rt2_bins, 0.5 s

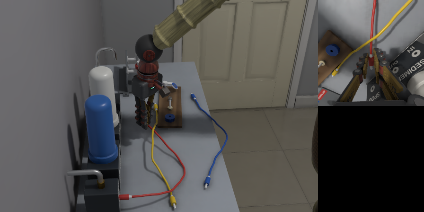R 675 -385 912, 3 -10 -99, 95 32 0, 13. Camera 1125 622 1717, -37 -74 -56, -89 45 -1

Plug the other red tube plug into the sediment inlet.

0 141 148 133 129 128 199 255
